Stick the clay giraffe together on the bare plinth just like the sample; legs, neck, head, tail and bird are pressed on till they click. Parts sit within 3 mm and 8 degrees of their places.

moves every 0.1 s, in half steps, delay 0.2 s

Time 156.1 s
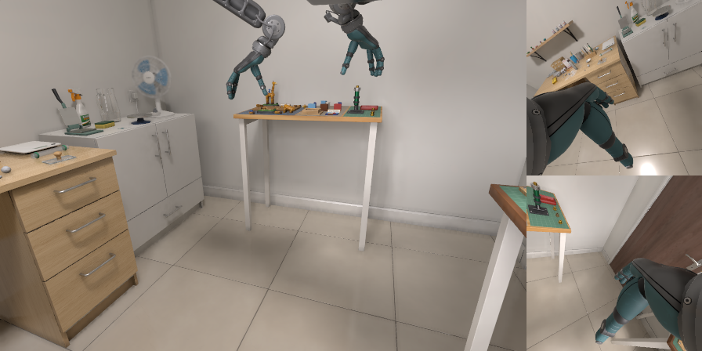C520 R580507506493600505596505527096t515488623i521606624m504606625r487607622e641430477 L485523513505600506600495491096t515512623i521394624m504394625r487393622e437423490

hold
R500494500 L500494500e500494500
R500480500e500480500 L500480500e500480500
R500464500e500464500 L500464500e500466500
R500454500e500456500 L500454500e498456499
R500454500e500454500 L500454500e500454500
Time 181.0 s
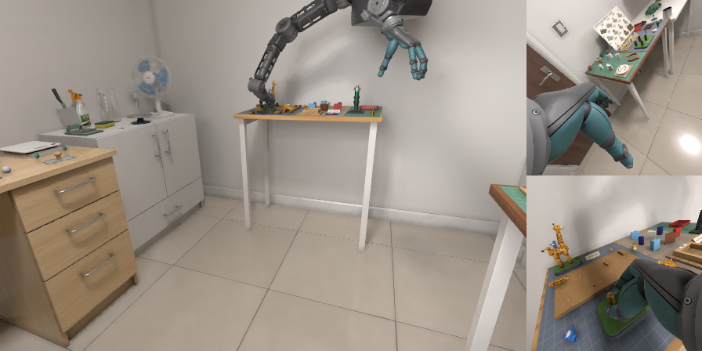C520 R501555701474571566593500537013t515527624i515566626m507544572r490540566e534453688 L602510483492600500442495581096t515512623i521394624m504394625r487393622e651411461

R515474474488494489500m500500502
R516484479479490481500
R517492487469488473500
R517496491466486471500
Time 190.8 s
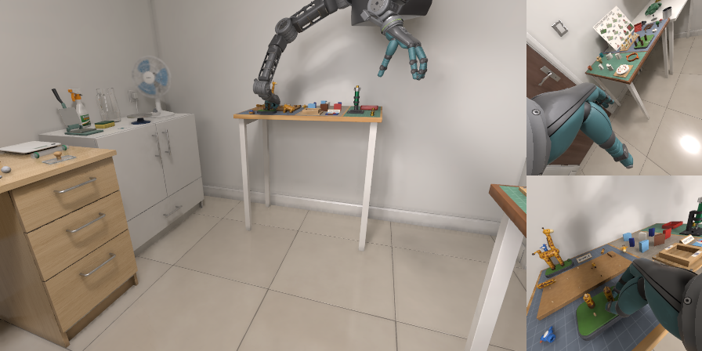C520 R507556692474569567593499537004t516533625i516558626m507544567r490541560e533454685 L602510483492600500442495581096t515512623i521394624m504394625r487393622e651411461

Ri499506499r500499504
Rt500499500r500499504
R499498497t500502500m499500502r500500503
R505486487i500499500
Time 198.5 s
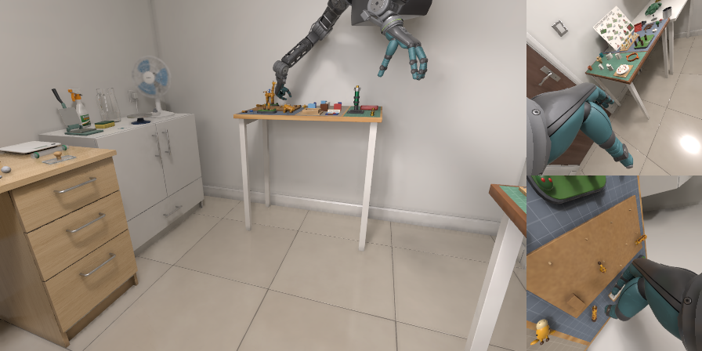C520 R539546737566561545425546548013t515527624i515566625m506544574r490540566e591448734 L602510483492600500442495581096t515512623i521394624m504394625r487393622e651410461

R543514534536526518500
R545516535535522520500
R542516531533520519500
R533512523528516516500
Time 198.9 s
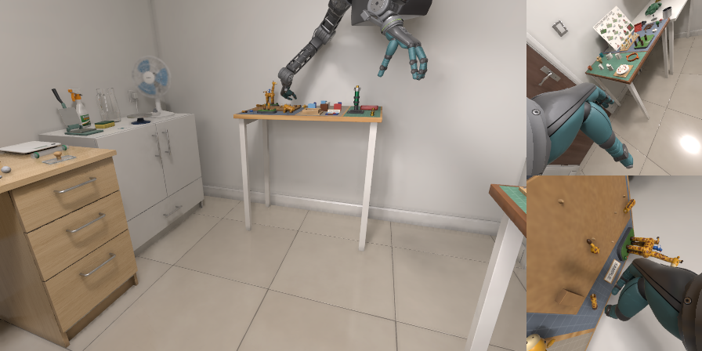C520 R548549745567558546433520572013t515527624i515566625m506544574r490540566e595454732 L602510483492600500442495581096t515512623i521394624m504394625r487393622e651410461

R522508515519510511500
R511504509510504506500
hold
hold
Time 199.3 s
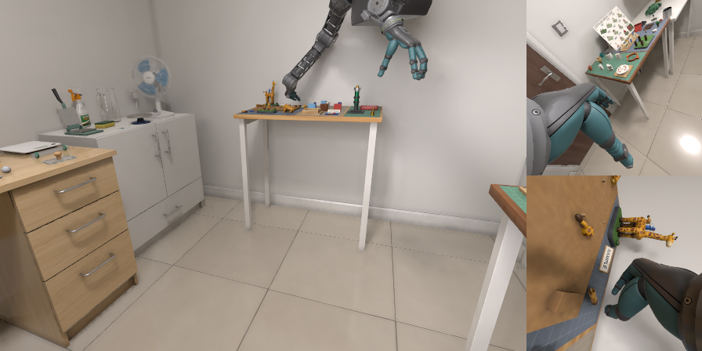C520 R554551750566557549440500580013t515527624i515566625m506544574r490540566e599460729 L602510483492600500442495581096t515512623i521394624m504394625r487393622e651410461

hold
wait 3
R498516499500502500500
R498530496500504500500
R499540495
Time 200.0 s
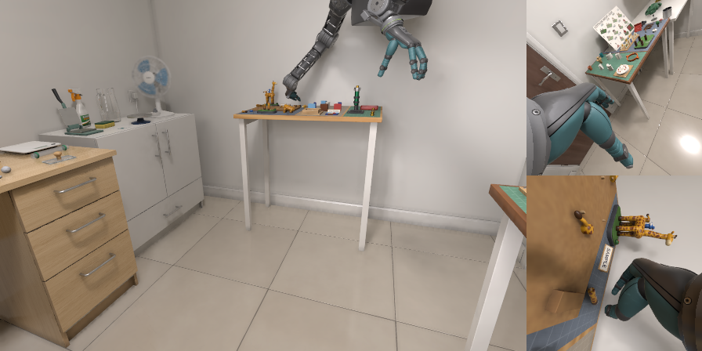C520 R554552750566557550440499580013t515527624i515566625m506544574r490540566e599460729 L602510483492600501442495581096t515512623i521394624m504394625r487393622e651410461

R499540497
R500532500
R499522502499500502500
R500512500
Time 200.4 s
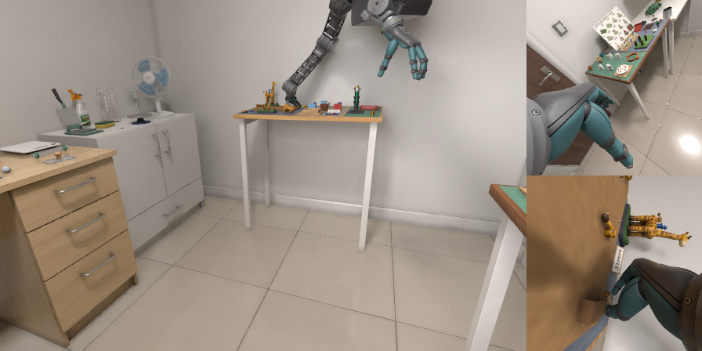C520 R554560749567556549442499581013t515527624i515566625m506544574r490540566e598467725 L603510483492600500442495581096t515512623i521394624m504394625r487393622e651410461

hold
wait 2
Rt502505500i501495500
hold
Ri501494500
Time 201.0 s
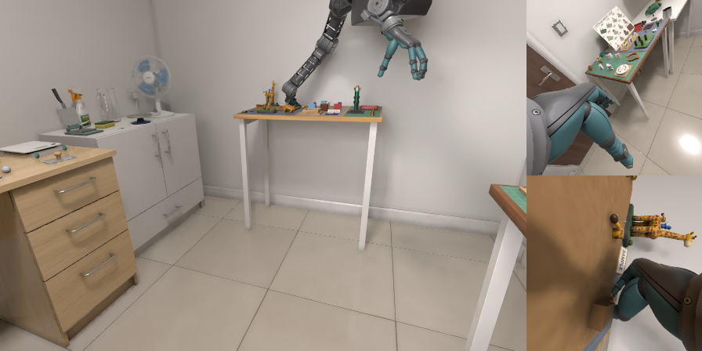C520 R554562749567557548442499581013t514527624i515566625m506544574r490540566e598469723 L602511483492600501442495581096t515512623i521394624m504394625r487393622e651410461

Rt501505500i501493500
Rt501505500i501492499
Rt501505500i501491499
Rt501505500i502490499
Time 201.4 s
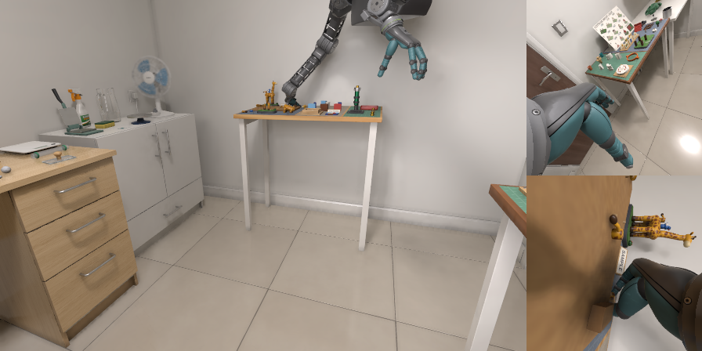C520 R554562749566557549442499581008t514531624i515564626m506544574r490540566e598469723 L602511484492600501442495581096t515512623i521394624m504394625r487393622e651410461

Rt500505500i501491499
Rt501504498i501492497
Rt501508497i502489496m500499497r500500498
Rt501509496i502488495m500500497r500500497
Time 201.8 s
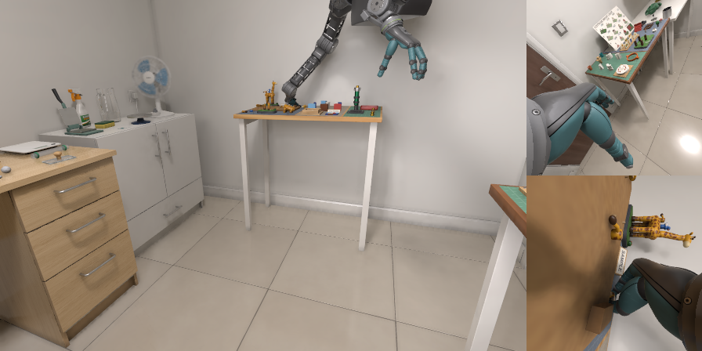C520 R553562750566557549442498581002t514535625i515560627m506544574r490540566e598469723 L602511484492600501442495581096t515512623i521394624m504394625r487393622e651410461

Ri502487496m500500497
Rt501508498m500500497r500500497
Rm500500497r500500497
Rm500500497
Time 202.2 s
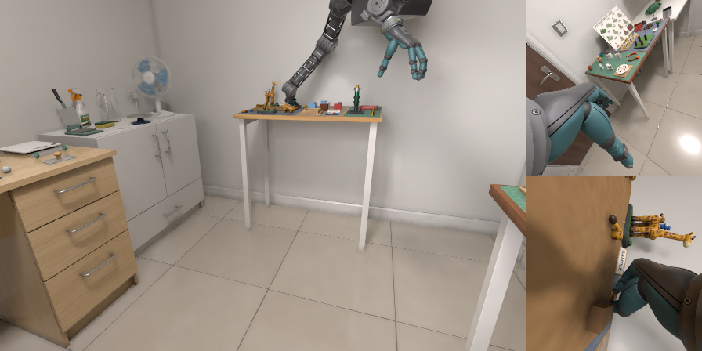C520 R554562750566557549442498581001t515536624i515560626m506544571r490540563e598469723 L602511484492600501442495581096t515512623i521394624m504394625r487393622e651410461

R502492497497500498500m500500497r500501497
R500472496495502497500
R492462491487504495500t501508498i502490497m500500497r500501497e495464525
R480472479471506490500t501505499i501493498r500501499
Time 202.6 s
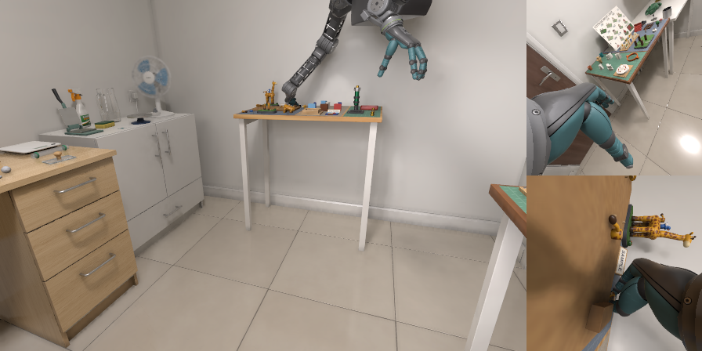C520 R554561749567557548442499581001t515535624i516559626m507544567r490541560e598468724 L602511483492600500442495581096t515512623i521394624m504394625r487393622e651410461

R469482469460506486500t501507498i501492497m500500499
R464486466454504488500t501506498i501493498m500500501r500500501
R463488468453504489500i501494498m500500502r500500502
R463488468453502494500t501507498m500500502
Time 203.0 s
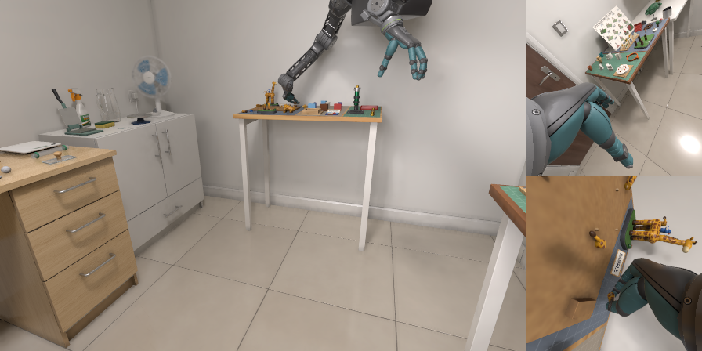C520 R551555744572560535445519582002t515534625i516558626m507544565r490542557e597462728 L602510483492600501442495581096t515512623i521394624m504394625r487393622e651411461

R464488466451498497500m500500502r500500502
R466488467452496500500
R466490467452496503500
R466492467455494506500
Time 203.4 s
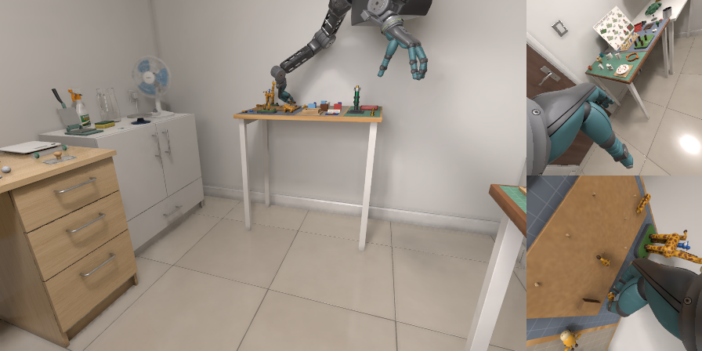C520 R543553736576564512448549569002t515534624i516559626m507544567r490542560e595460729 L602510483492600500442495581096t515512623i521394624m504394625r487393622e651411461

R466492467455492511500
R468490468455490514500
R468490468456490516500
R469492466459490520500
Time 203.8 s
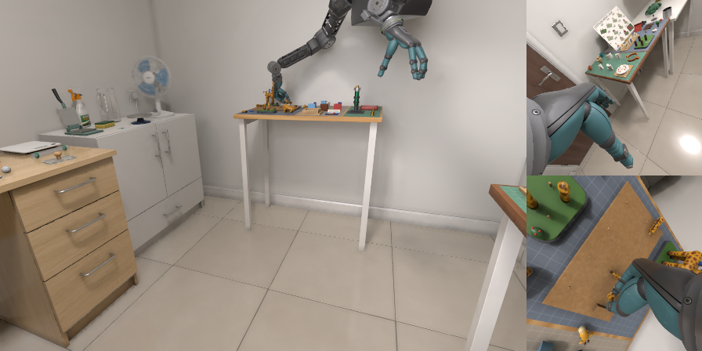C520 R535551728574567493442568546002t515534624i516559626m507544568r490542560e596461729 L602510483492600500442495581096t515512623i521394624m504394625r487393622e651411461

R469492466461490524500
R469492466464490528500
R469492466464490530500
R470494464467492534500
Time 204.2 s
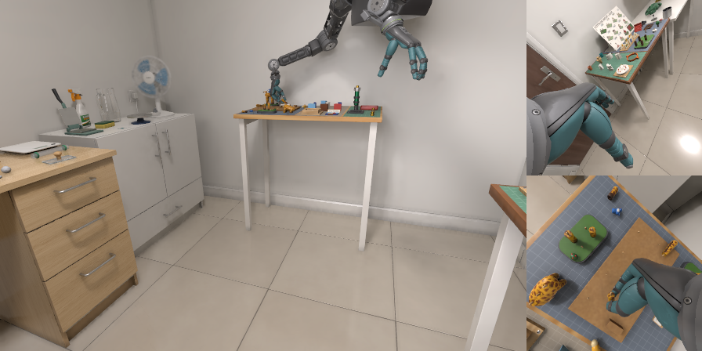C520 R528549720565572477430569518002t515534624i516559626m507544568r490542560e599464727 L602510483492600500442495581096t515512623i521394624m504394625r487393622e651411461

R470494464470492536500
R471494465472492537500
R469494466474494541500
R470494464478498543500
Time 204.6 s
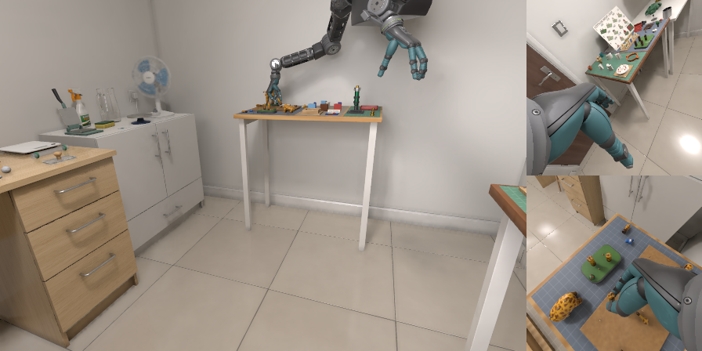C520 R521547711549578462415552497002t515534624i516559626m507544568r490542560e604470722 L603510483492600500442495581096t515512623i521394624m504394625r487393622e651411461

R472496464482500543500
R472496464484500544500
R476502470487502539500
R482514478492502526500
